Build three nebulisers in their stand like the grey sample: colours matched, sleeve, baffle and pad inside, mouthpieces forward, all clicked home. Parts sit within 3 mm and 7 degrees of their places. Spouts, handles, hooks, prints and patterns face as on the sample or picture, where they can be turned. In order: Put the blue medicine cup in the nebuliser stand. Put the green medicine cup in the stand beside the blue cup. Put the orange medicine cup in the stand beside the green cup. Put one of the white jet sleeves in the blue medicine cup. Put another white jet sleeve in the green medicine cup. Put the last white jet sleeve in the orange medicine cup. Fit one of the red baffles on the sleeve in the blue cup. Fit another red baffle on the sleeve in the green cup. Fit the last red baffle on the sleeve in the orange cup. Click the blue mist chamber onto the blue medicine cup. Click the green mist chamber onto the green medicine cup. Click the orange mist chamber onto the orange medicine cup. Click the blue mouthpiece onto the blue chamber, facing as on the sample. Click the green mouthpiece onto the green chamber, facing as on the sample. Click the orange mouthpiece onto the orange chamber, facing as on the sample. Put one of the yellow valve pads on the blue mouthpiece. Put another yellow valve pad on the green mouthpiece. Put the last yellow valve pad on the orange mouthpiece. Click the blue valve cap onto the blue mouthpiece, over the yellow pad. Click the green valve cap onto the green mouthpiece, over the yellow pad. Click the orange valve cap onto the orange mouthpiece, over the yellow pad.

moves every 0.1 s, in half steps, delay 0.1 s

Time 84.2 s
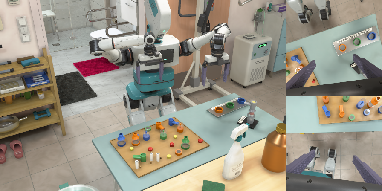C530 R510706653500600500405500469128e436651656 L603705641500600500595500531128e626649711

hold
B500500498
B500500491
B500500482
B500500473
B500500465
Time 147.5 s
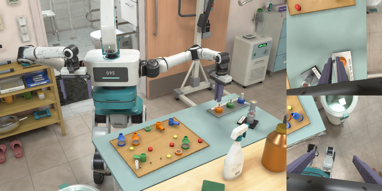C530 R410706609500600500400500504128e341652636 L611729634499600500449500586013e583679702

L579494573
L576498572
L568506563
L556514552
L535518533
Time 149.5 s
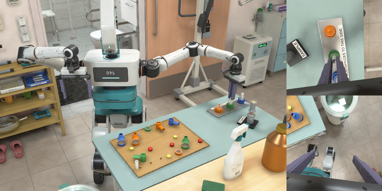C530 R410706609500600500400500504128e341652636 L637742658500600500449500586013e580677707

hold
hold
L500502500500500500511
hold
hold
hold
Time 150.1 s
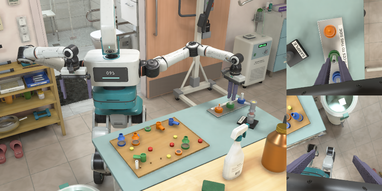C530 R410706609500600500400500504128e341652636 L637743658500600500449500586024e580677707

hold
hold
L500480500
L495462496500500500504
L473450477e499490498
L451448455e499492498
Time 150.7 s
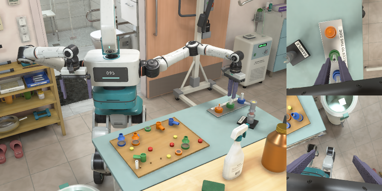C530 R410706609500600500400500504128e341652636 L636737657500600500449500586024e580676707

L436466439
L427488433
L422500429
L419504428
L421504427
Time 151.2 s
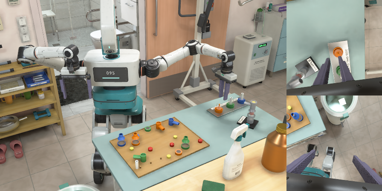C530 R410706609500600500400500504128e341652636 L617731640501600500449500586028e580674706

L422504429
L422504429
L422504429e523516450
L422504429
L422504429
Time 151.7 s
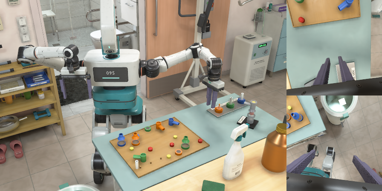C530 R410706609500600500400500504128e341652636 L595732620501600500449500586028e585675695

L422506429
L422506429
L422504429
L422504429
L422504429
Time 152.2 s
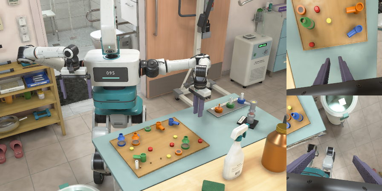C530 R410706609500600500400500504128e341652636 L573733600500600500449500586028e591684673

L424504428
L421504427e472552388
L419506428e466520396
L422504429e461506409
L422502429e457494413
